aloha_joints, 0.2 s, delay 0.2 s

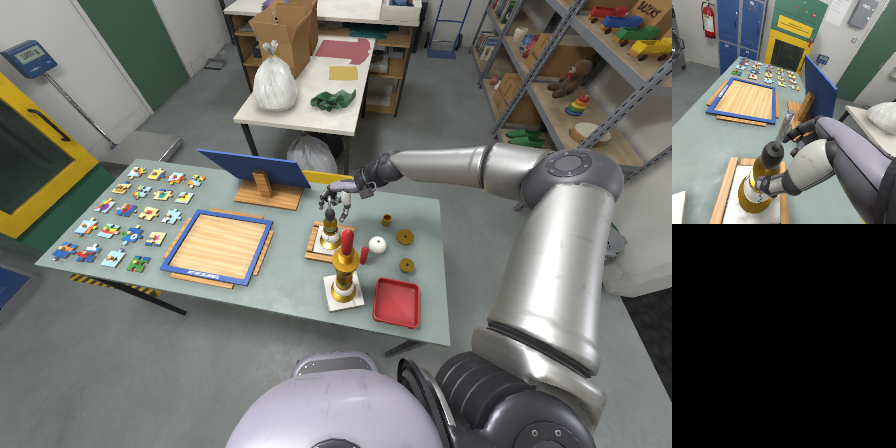R joints 112 38 44 92 -14 -34 -38, 495 -30 170, -37 33 -87, 67 74 0, 38, tips 13 5 105, 13 74 106, 6 37 62, -9 34 55. Torso joints 819. Base. Head -5 57. Camera 121 -8 679, 55 -5 -84, -9 -100 0
[1.959, 0.658, 0.760, 1.603, -0.248, -0.585, -0.664, 0.47, 0.013, 0.005, 0.105, 0.013, 0.074, 0.106, 0.006, 0.037, 0.062, -0.009, 0.034, 0.055, 0.819, 0.000, 0.000, 0.000, -0.091, 0.988]

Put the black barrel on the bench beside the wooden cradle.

[1.961, 0.656, 0.758, 1.622, -0.249, -0.566, -0.659, 0.41, 0.013, 0.010, 0.105, 0.013, 0.069, 0.106, 0.006, 0.037, 0.062, -0.009, 0.034, 0.055, 0.819, 0.000, 0.000, 0.000, -0.089, 0.985]
